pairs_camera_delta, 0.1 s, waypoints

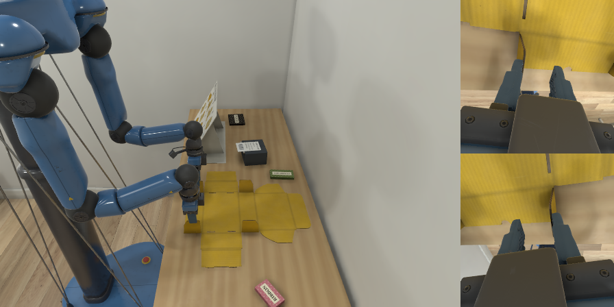R -135 223 1092, 0 69 73, 3 73 -69, 39. L -140 114 1245, 1 91 41, 3 40 -91, 39. Base. Camera 903, 0 -81 -58

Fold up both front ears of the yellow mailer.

R: position x=+0 y=+7 z=+42 rotation rx=+5.8 ry=-0.7 rz=+0.7 grip=+11 | L: position x=+0 y=+42 z=-7 rotation rx=-5.3 ry=-0.2 rz=+0.4 grip=+1 | base forward=+0 left=+0 turn_left=+0.0
